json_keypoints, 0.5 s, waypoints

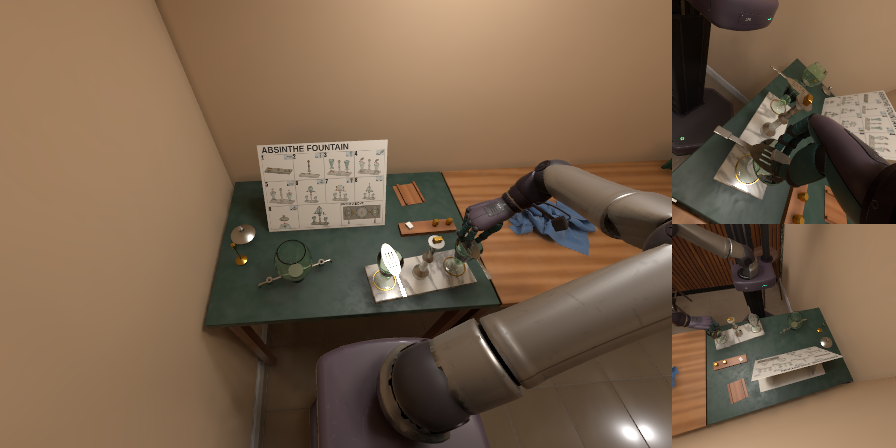R 405 -266 170, 1 -1 -100, -9 100 -1, 14, tips 15 31 125, 24 60 126, 6 60 125, -10 42 59, -22 40 54. Base. Camera 16 146 795, 61 -5 -79, -8 -100 0
{"arm": {"points": [404.1, -264.2, 289.7, 406.2, -282.6, 169.9, 403.2, -248.5, 169.6], "thumb": [15.2, 30.8, 124.8], "index": [24.1, 59.6, 125.6], "middle": [6.3, 60.5, 125.3], "ring": [-9.7, 41.8, 59.2], "little": [-21.7, 40.5, 54.0]}, "base": [0.0, 0.0, 0.000]}

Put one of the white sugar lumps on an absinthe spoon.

{"arm": {"points": [403.6, -264.3, 281.7, 405.5, -275.6, 161.9, 403.9, -255.4, 161.6], "thumb": [16.0, 37.6, 122.7], "index": [23.5, 56.0, 124.5], "middle": [6.0, 56.9, 123.9], "ring": [-9.9, 40.6, 59.6], "little": [-21.2, 39.7, 54.7]}, "base": [0.2, 0.1, 0.000]}
